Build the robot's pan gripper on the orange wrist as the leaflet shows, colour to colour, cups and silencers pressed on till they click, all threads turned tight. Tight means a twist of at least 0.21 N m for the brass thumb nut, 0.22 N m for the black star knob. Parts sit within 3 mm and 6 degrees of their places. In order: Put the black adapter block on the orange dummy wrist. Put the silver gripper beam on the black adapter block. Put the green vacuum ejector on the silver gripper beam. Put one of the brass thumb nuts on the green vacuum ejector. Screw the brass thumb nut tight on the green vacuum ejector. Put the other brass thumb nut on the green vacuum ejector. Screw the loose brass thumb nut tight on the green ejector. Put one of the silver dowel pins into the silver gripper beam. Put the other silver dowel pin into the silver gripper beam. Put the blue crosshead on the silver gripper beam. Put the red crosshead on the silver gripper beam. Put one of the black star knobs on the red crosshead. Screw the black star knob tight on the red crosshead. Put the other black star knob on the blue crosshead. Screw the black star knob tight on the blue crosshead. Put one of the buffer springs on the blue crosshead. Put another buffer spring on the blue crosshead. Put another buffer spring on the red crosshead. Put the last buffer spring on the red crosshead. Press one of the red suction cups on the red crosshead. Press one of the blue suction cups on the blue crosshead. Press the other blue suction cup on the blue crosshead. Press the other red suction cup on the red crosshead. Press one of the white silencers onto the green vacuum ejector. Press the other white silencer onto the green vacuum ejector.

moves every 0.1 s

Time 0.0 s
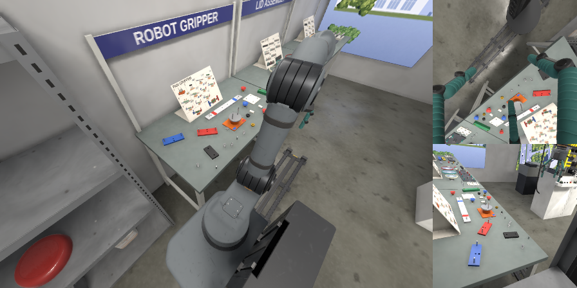C550 R571618370499600500430500428128e540543321

hold
R500503500
R500510500e500509500
R500518500e500518500
R500523500e500522500
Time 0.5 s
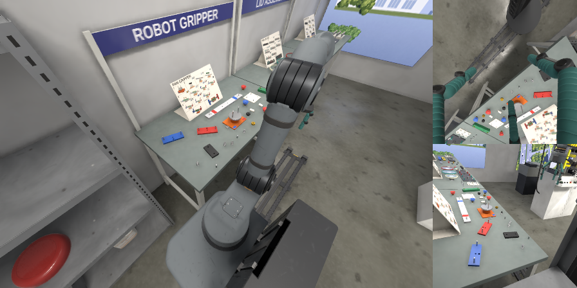C550 R571619370500600500430500428128e540542321

R500523500e500521500
R500520500e500521500
R500512500e500518500
hold
hold
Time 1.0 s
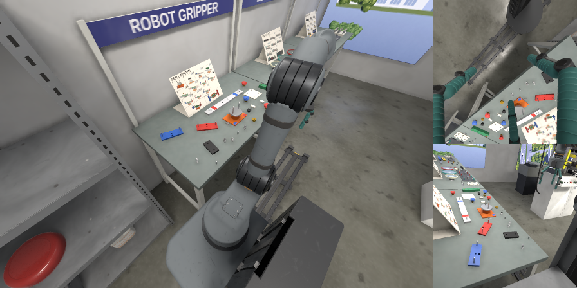C550 R571617370500600500430500428128e540543321

hold
hold
hold
R490509505500500500461
R479519510500501500500
R469526515500502500500
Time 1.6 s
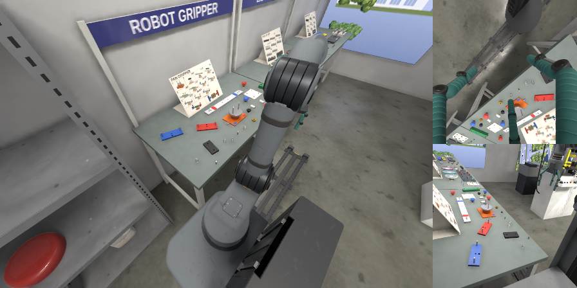C550 R567622372499600500430499429121e538543322

R464530518
R462532518500502500500
R462532518
R463532518501502500500
R462532518501502500500
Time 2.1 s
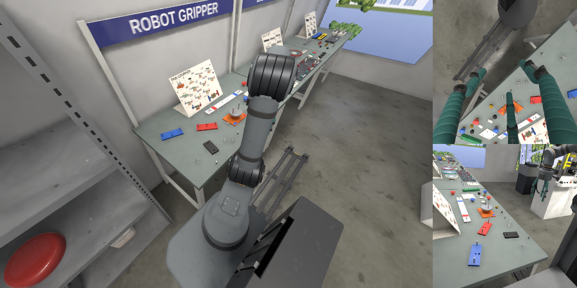C550 R549637381500600499427499431089e530544331

R462532518501502500500
R462532519501502500500
R462533519
R462533518501501500500
R462532518501502500500
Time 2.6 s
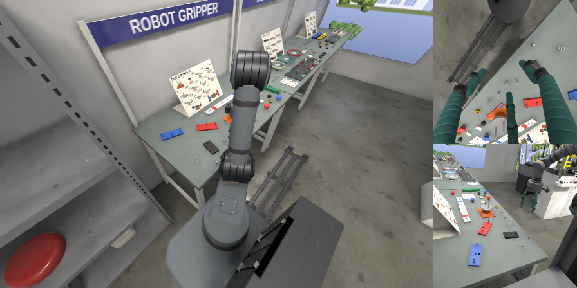C550 R528655391500600499425500434089e521548345

R462532518501502501500
R462532519501502501500
R463532518501502500500
R464531518501502500500
R466529517
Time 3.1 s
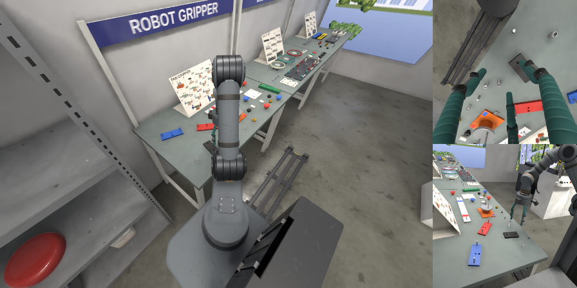C550 R506675401500600499422500438089e508557363

R473524514501501501500
R478519511
R485512508502501500500
R490508505
R496504503
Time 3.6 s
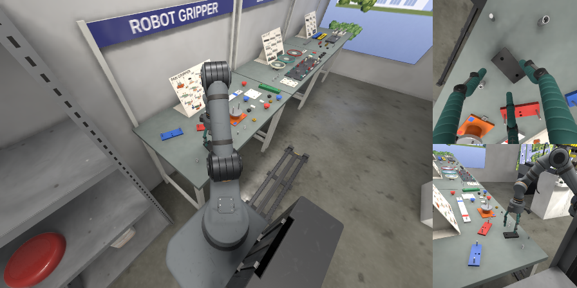C550 R495684406501600500421500439089e500564370

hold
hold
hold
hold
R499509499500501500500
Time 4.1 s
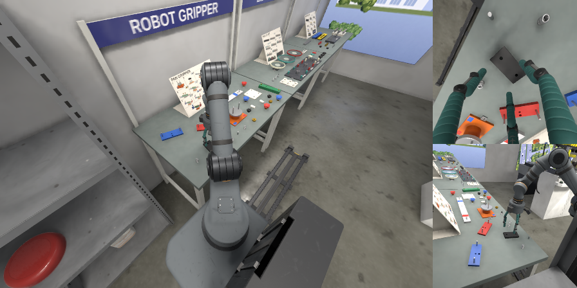C550 R495684406500600500421500439089e500564370

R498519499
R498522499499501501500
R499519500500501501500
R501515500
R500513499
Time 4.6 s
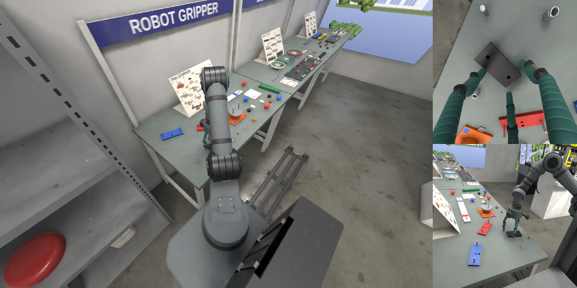C550 R494694406500600500420500441090e499570375

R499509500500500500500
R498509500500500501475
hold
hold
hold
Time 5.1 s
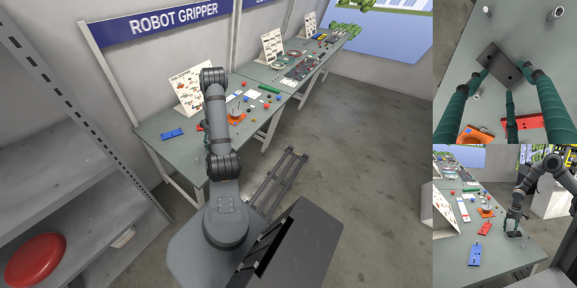C550 R495694406503600499420502441079e498571377

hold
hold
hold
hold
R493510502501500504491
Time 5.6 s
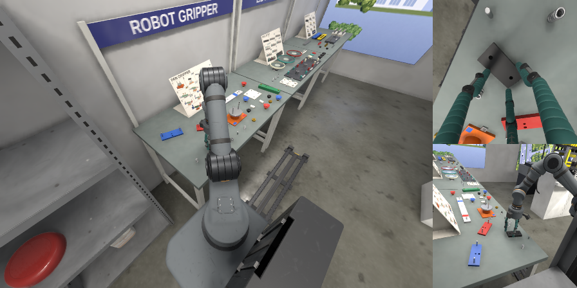C550 R495694406504600499420502440071e497571377

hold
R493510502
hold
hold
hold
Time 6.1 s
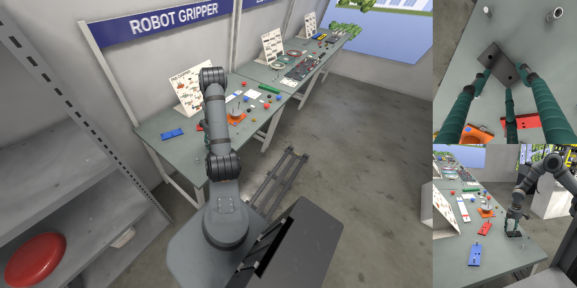C550 R495694407503600499420502440069e497571377

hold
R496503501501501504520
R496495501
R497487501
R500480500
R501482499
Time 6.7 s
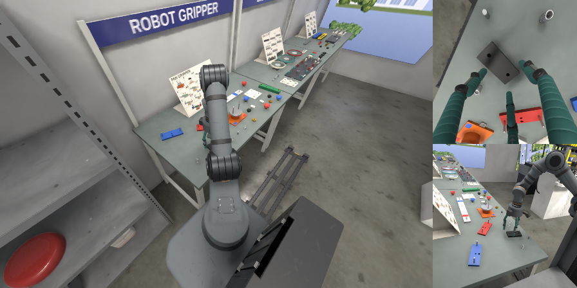C550 R494688406501600500420500441089e499567373

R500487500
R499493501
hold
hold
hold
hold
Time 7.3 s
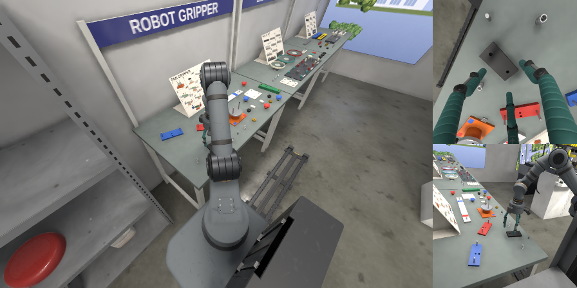C550 R494685406500600500419500441089e500564370

R507500494
R514500489
R514500489500501500500
R509500493
R504501497
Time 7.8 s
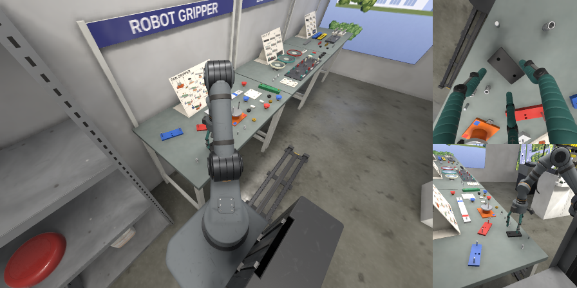C550 R499685402500600500419500441089e503562369

hold
R500500499
hold
hold
hold
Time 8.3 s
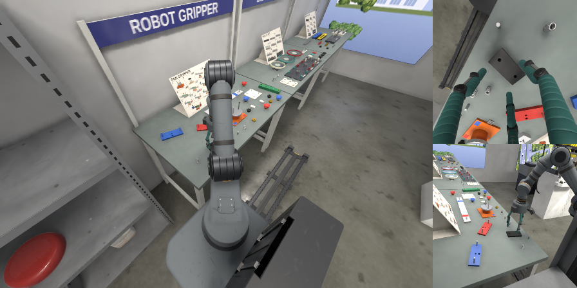C550 R499685402500600500419500441089e503562369

R500509501
R501518501
R501521501
R501518501
R500515500
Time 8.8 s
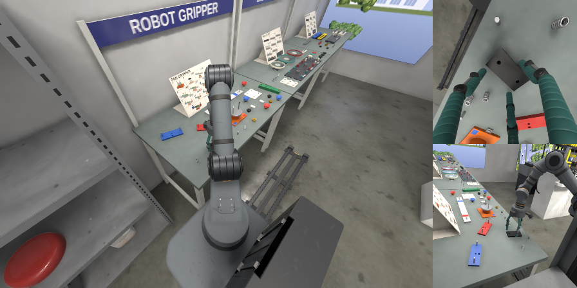C550 R500694402500600500419500441089e503568373

R500512499
R500507500
hold
hold
R500500500500500500476
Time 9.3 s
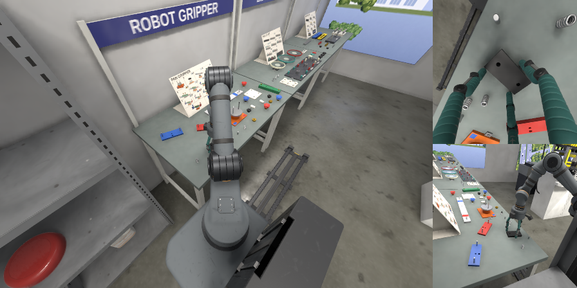C550 R500696402500600500419500441089e503570375

hold
hold
hold
hold
hold
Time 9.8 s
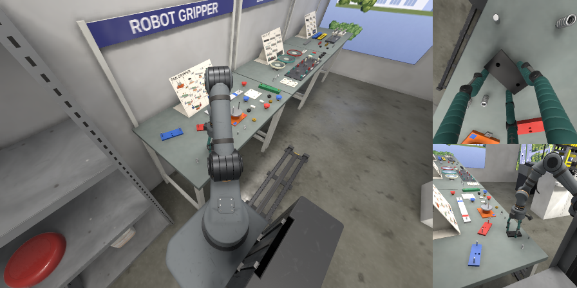C550 R500696402500600500419500441076e503570375

hold
hold
R498488499500502500500
R494475497500507500500
R487468494500520500500
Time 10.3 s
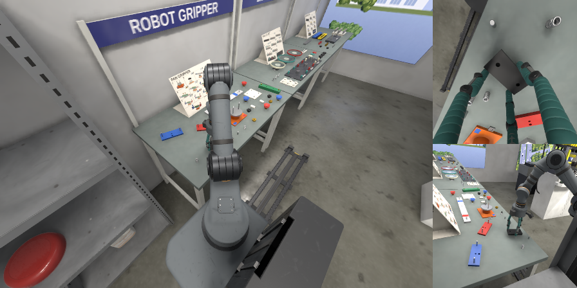C550 R498689401500600500414500449076e502566372

R480467492500533500500
R476467491500539500500
R474467490499541500500
R474467490499541500500
R475468490500540500500
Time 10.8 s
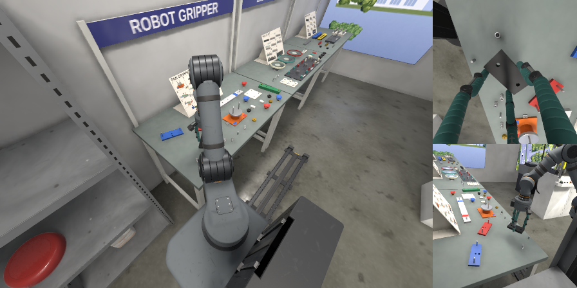C550 R485671396500600500402500521076e493555358

R476470491500539500500
R478473491500535500500
R483479494500526500500
R488486496500518500500
R495493498499509500500
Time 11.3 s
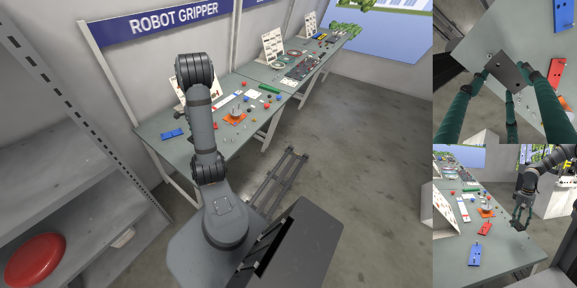C550 R475660392500600500425500566076e487550348

hold
R500500500500500501500
hold
R500499500
hold
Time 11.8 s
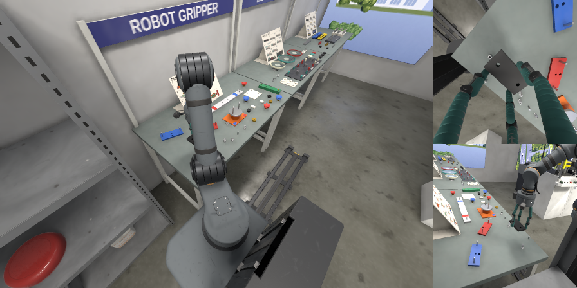C550 R475660392500600500425500567076e487550348

B500495500
B501486500
B501476500
B501467500
B502458500
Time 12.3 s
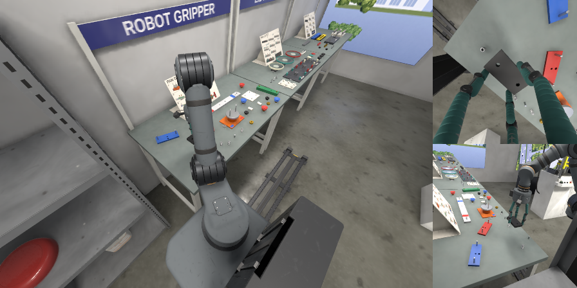C550 R475660392500600500425500567076e487550348

B502450501
B502444501
B503439500
B503435500
B502433501
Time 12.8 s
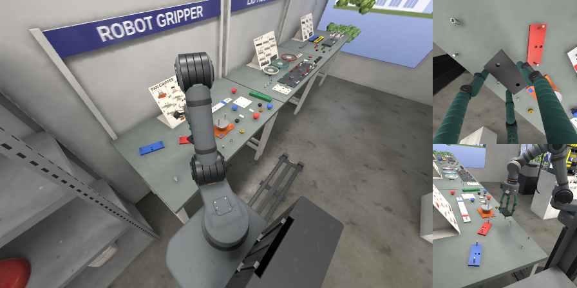C550 R475660392500600500425500567076e485550345

B502433501
B503433500
B503435500
B502439501
B502443501
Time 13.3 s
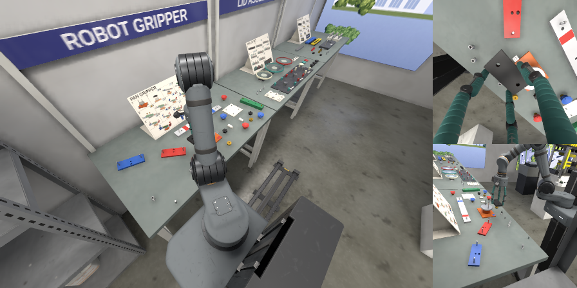C550 R475660392500600500425500567076e485550345

B502450500
B502458500
B501466500
B501475500
B501485500
